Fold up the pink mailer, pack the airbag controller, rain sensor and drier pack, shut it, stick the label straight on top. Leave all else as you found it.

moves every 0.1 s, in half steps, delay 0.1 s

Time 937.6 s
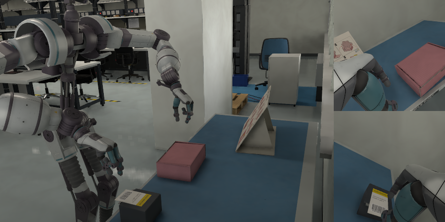C518 R440635502528595487576470443019t521531653i523585655m508554593e309540483 L512634640488598483420500560022t521472653i522412654m509446593e484540773

R501500498
hold
hold
hold
hold
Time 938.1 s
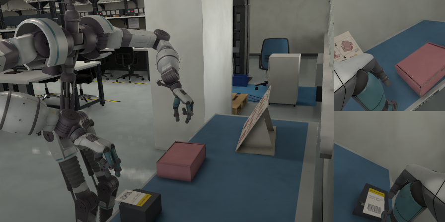C518 R440634502528595487576470443019t521531653i523585655m508554593e309540483 L512634640488598484420500560022t521472653i522412654m509446593e484540772

R497502501
hold
hold
hold
R492510503495502491500t500501500i500499499
R484524507490502481500
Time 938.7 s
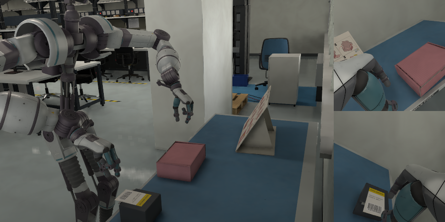C518 R440635502528595487576469443019t521531653i523585655m508554593e308540483 L512634640488598484420500560022t521472653i522412654m509446593e484540772

R475540514485500468500i500499500
R474546515482500460500t500499500i499502500
R474554517479500455500t499500500i499501500e492576520
R480560513478500452500t500504499i500497499m500500499
R493564508476500452500t500501500i500499500m501500500
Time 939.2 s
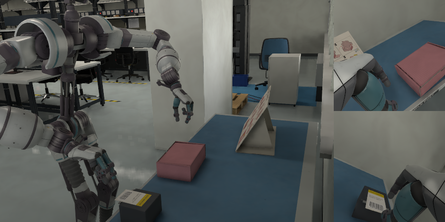C518 R435644504554580474562441449018t521531653i523585654m508554593e306554487 L512634640488598484420500560022t521472653i522412654m509446593e484540772

R508568501478500452500t500501500m501500500
R522556494482500460500t500503500i500497500m500500498
R528540490487500473500t500502500i500499500m499500501
R532522485494500487500t501500500m499500501
R534512486498500495500t500503500i500497500m500500499
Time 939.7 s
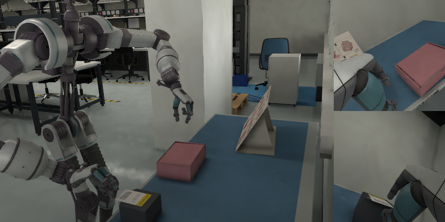C518 R439656503576554463539417460013t521535653i523582654m508554592e308578496 L512634640488598484420500560022t521472653i522412654m509446593e484540772

R530504484t500498500i500502500m500500501
R522504489t500502500i500498500m500500499
R512502492t500500501i500500501m500500501
R507500499t500503500i500497500
Rt500504500i501496500
